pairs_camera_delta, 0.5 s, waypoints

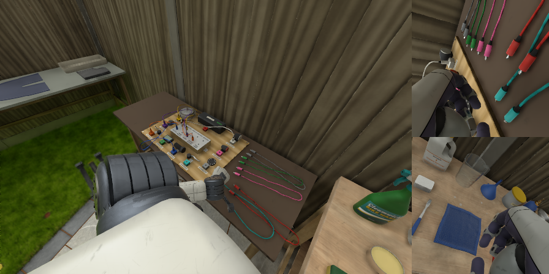R 538 468 25, 0 73 68, 85 -36 38, 6, tips 18 32 106, 18 62 108, 7 44 74, -10 40 66, -22 39 59. L 49 219 786, -34 37 86, -73 46 -49, 10, tips 17 -29 107, 18 -65 108, 6 -43 74, -10 -40 66, -21 -40 59. Base. Head 58 43. Camera 1559, 0 -73 -69

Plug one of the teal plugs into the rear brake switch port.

R: position x=+0 y=+0 z=+0 grip=+1 thumb thumb_x=+0 thumb_y=+0 thumb_z=+0 index index_x=+0 index_y=+0 index_z=+0 middle middle_x=+0 middle_y=+0 middle_z=+0 ring ring_x=+0 ring_y=+0 ring_z=+0 little little_x=+0 little_y=+0 little_z=+0 | L: position x=-3 y=+41 z=+43 rotation rx=+14.6 ry=-9.5 rz=+9.5 grip=+1 thumb thumb_x=+0 thumb_y=+0 thumb_z=+0 index index_x=-1 index_y=+0 index_z=+0 middle middle_x=+0 middle_y=+0 middle_z=+0 ring ring_x=+0 ring_y=+0 ring_z=+0 little little_x=+0 little_y=+0 little_z=+0 | base forward=+0 left=+0 turn_left=+0.0 | head pan=-0.1 tilt=+0.0
